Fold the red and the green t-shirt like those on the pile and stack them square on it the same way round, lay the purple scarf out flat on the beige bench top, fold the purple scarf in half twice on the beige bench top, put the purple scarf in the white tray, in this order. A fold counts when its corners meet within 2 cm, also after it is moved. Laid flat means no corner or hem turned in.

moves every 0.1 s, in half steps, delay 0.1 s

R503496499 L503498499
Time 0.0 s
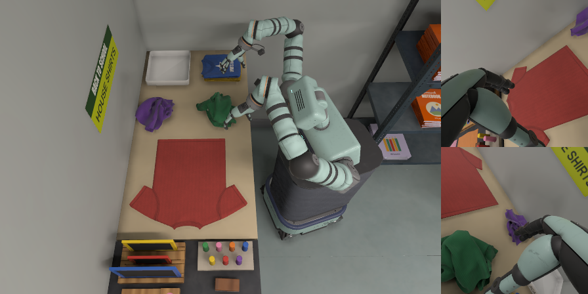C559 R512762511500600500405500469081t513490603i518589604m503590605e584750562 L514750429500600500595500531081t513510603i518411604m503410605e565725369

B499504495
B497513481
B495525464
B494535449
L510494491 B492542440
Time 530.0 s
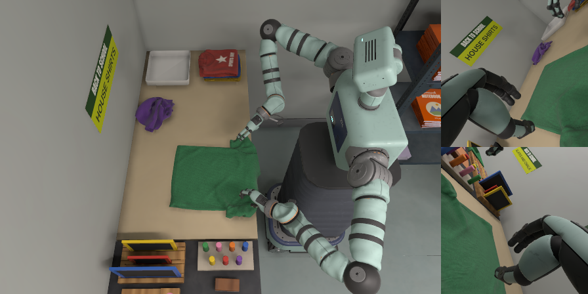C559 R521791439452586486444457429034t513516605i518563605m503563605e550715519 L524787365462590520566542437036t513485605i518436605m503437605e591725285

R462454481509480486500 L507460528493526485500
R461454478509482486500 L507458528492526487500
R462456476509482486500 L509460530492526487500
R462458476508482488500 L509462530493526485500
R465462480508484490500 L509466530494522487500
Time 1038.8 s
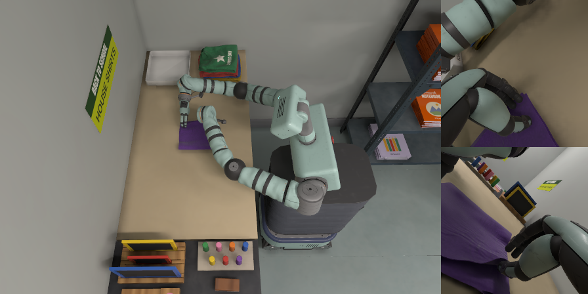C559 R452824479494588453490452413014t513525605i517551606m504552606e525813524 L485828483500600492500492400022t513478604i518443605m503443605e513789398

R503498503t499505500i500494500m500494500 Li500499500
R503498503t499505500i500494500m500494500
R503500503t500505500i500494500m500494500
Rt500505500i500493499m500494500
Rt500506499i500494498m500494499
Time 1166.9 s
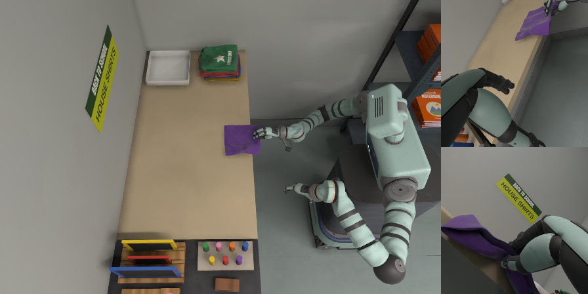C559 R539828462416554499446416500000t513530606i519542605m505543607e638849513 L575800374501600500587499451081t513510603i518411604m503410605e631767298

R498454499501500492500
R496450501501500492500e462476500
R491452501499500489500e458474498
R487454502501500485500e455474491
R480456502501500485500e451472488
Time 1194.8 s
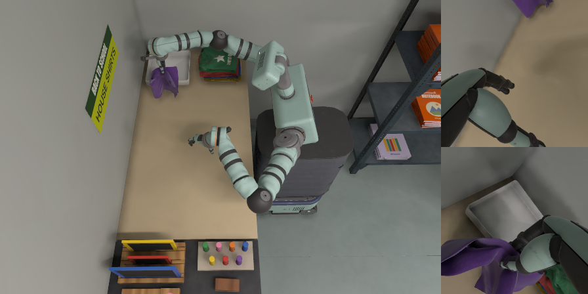C559 R425788536503597475489525596000t513530606i519541605m505542606e496754550 L476800431501600500587499451081t513510603i518411604m503410605e533767356

R505508529
R504508531498500499500
R504508531497500501500
R504506531
R504506531498500499500
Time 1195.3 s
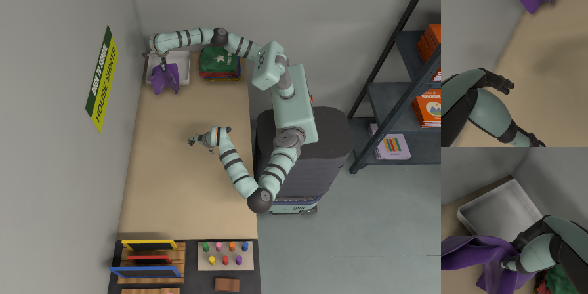C559 R425791544503596473489527596000t513530606i519541605m505542606e497756558 L476800431501600500587499451081t513510603i518411604m503410605e533767356

R504506531496500499500
R503508528
R504510527497500501500
R504514525496500501500
R504516525
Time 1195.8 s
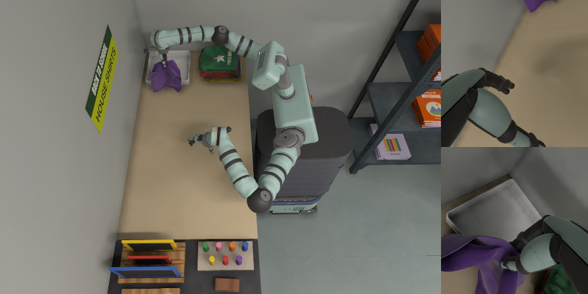C559 R425795552503595470489530595000t513530606i519541605m505542606e499759564 L476800431501600500587499451081t513510603i518411604m503410605e533767356

R504516525496500499500
R503518522
R503520522496500501500
R504520520
R505518516498500499500
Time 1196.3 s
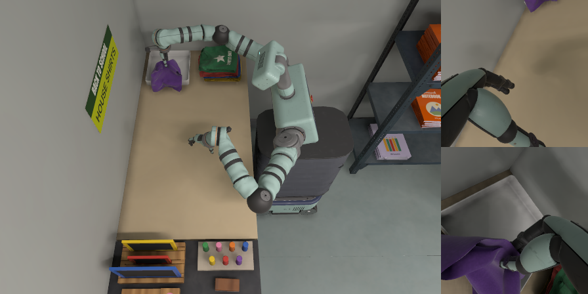C559 R425800558504594467489533594000t513530606i519541605m505542606e499761568 L476800431501600500587499451081t513510603i518411604m503410605e533767356

R505510510498500499500
R503504503
hold
hold
hold
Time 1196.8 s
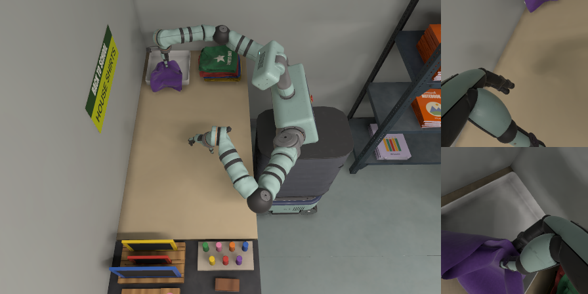C559 R425803560504594466490534593000t513530606i519541605m505542606e500763570 L476800431501600500587499451081t513510603i518411604m503410605e533767356

hold
hold
hold
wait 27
R505502504498502499500
R504506508
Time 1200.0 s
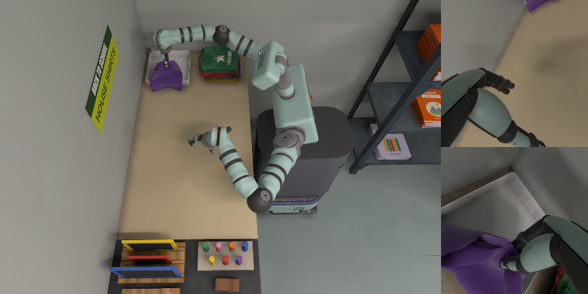C559 R425803560504594466490534593000t513530606i519541605m505542606e500763570 L476800431501600500587499451081t513510603i518411604m503410605e533767356

R504510512496502501500
R504514514494502500500
R503514516496502501500
R505514516496502501500
R505512516494502500500
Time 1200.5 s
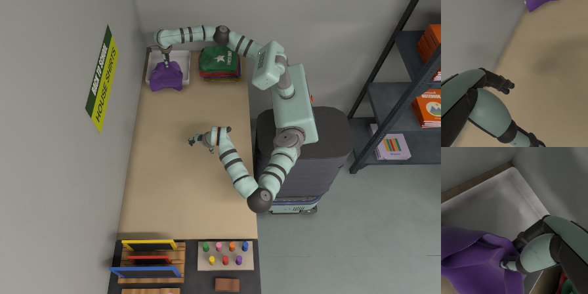C559 R425808564503592462492538592000t513530606i519541605m505542606e501766573 L476800431501600500587499451081t513510603i518411604m503410605e533767356

R503512516494502500500
R503512516496502501500
R503510516496502501500
R504510518496502501500
R504510518494502500500
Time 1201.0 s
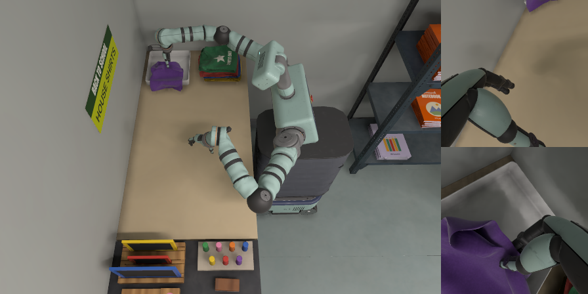C559 R425812568503590457493543590000t513530606i519541605m505542606e501769575 L476800431501600500587499451081t513510603i518411604m503410605e533767356

R504510518494504500500
R504510518494502500500
R504508518494502500500
R504508518496502501500
R504508518496502499500
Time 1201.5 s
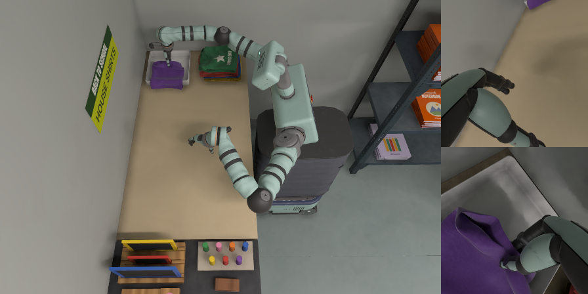C559 R426815573502588452495548588000t513530606i519541605m505542606e502771576 L476800431501600500587499451081t513510603i518411604m503410605e533767356

R504506520496502499500
R504506518496502501500
R504506518496500501500
R504504520
R504504518497500501500
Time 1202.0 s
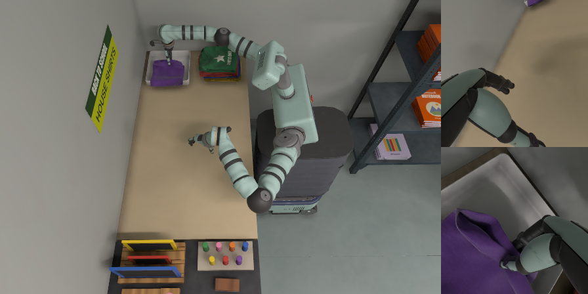C559 R425818579502586448497552586000t513530606i519541605m505542606e501773576 L476800431501600500587499451081t513510603i518411604m503410605e533767356

R506504515
R504500512498500499500
hold
hold
hold
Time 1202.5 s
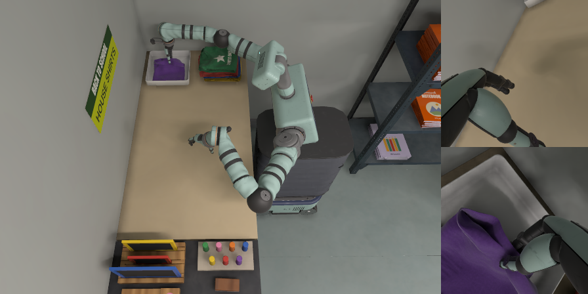C559 R425819582502585447497553585000t513530606i519541605m505542606e500774575 L476800431501600500587499451081t513510603i518411604m503410605e533767356

hold
hold
R507498498
hold
R505496498
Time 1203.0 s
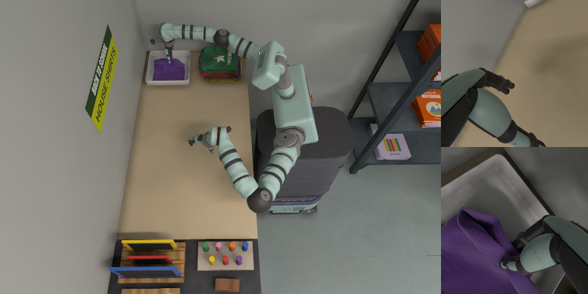C559 R425819582502585447497553585000t513530606i519541605m505542606e501774576 L476800431501600500587499451081t513510603i518411604m503410605e533767356

hold
hold
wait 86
R506498502502500501500
R506500506504500501500
R504502512506500500500
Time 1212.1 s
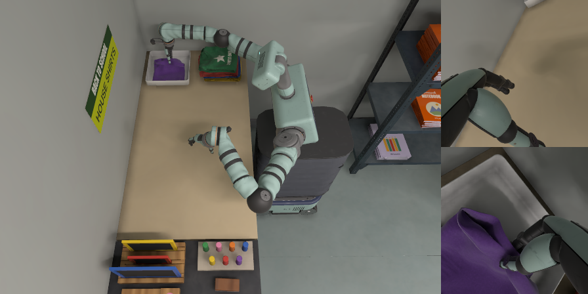C559 R425819583502585448497552585000t513530606i519541605m505542606e501774576 L476800431501600500587499451081t513510603i518411604m503410605e533767356

R504502514508500501500
R504502512508500501500
R506502515508500501500
R506500515510500501500
R504500514510500501500
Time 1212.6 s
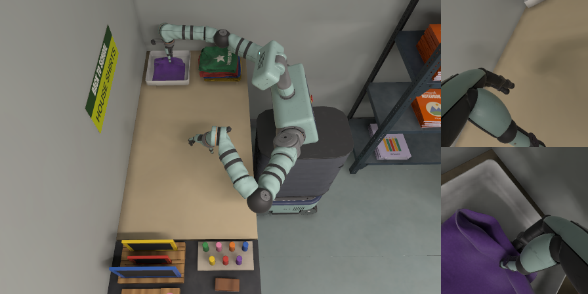C559 R425821587502590455496545589000t513530606i519541605m505542606e501774577 L476800431501600500587499451081t513510603i518411604m503410605e533767356

R504502514510500501500
R504502514510500501500
R504500514510500501500
R504500514511500499500
R506502515511500499500
